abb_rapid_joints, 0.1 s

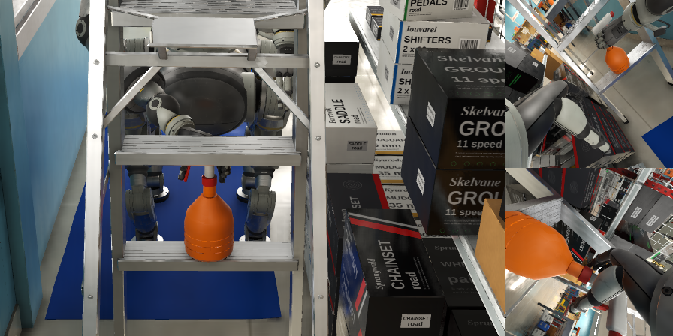R joints 54 12 -42 75 -32 -2 -29, 738 11 540, 94 -6 -34, 6 100 0, 71, tips 13 -1 105, 18 80 106, 3 83 105, -10 84 102, -24 84 88. L joints 6 22 -10 139 -4 -64 25, 470 188 604, 0 0 -100, -100 0 0, 81, tips 13 10 103, 18 -89 104, 3 -89 105, -11 -90 102, -24 -88 86. Torso joints 70. Camera 2254 34 1327, -89 5 -45, 4 100 3
T_ROB_R: MoveAbsJ [54.0,11.7,-42.2,74.8,-31.6,-2.3,-28.8], vmax, fine, tool0;
T_ROB_R: g_MoveTo 70.6;
T_ROB_R: Set_thumb [12.7,-1.4,105.5];
T_ROB_R: Set_index [17.6,80.2,106.3];
T_ROB_R: Set_middle [3.4,83.5,105.2];
T_ROB_R: Set_ring [-10.4,84.3,102.2];
T_ROB_R: Set_little [-23.6,84.0,87.8];
T_ROB_L: MoveAbsJ [6.1,21.6,-9.5,138.6,-3.7,-63.6,24.9], vmax, fine, tool0;
T_ROB_L: g_MoveTo 80.6;
T_ROB_L: Set_thumb [12.6,10.3,103.3];
T_ROB_L: Set_index [17.7,-89.0,104.3];
T_ROB_L: Set_middle [3.4,-89.5,105.3];
T_ROB_L: Set_ring [-10.6,-90.1,102.1];
T_ROB_L: Set_little [-23.7,-87.8,85.8];
Set_torso [70.5];

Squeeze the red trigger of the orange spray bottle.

T_ROB_R: MoveAbsJ [54.3,11.6,-42.3,74.2,-31.5,-2.1,-28.8], vmax, fine, tool0;
T_ROB_R: g_MoveTo 76.2;
T_ROB_R: Set_thumb [12.7,-5.4,104.5];
T_ROB_R: Set_index [17.7,83.2,105.5];
T_ROB_R: Set_middle [3.4,83.8,105.2];
T_ROB_R: Set_ring [-10.5,85.0,102.2];
T_ROB_R: Set_little [-23.6,83.0,87.8];
